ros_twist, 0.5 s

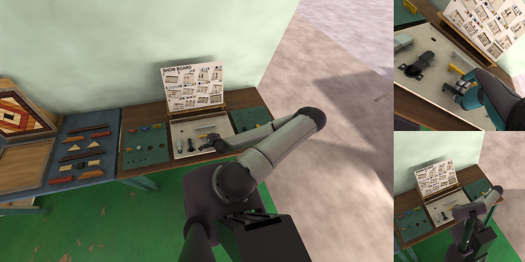R 354 -22 928, 0 0 -100, 100 0 0, 8, tips 15 36 124, 24 59 125, 6 59 125, -10 43 56, -22 42 51. Base. Head -12 60. Camera 7 139 1752, 49 -10 -87, -20 -98 0

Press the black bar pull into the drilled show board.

twist: {linear: {x: 0.001, y: -0.009, z: 0.035}, angular: {x: 0.00, y: 0.00, z: 0.00}}
gripper: {position: 0.045}
thumb: {thumb_x: -0.004, thumb_y: -0.084, thumb_z: 0.015}
index: {index_x: 0.002, index_y: 0.062, index_z: 0.007}
middle: {middle_x: 0.000, middle_y: 0.059, middle_z: 0.007}
ring: {ring_x: 0.001, ring_y: -0.003, ring_z: 0.010}
little: {little_x: 0.000, little_y: -0.003, little_z: 0.005}
cmd_vel: {linear: {x: 0.000, y: 0.000}, angular: {z: 0.000}}
head: {pan: 0.00, tilt: 0.00}
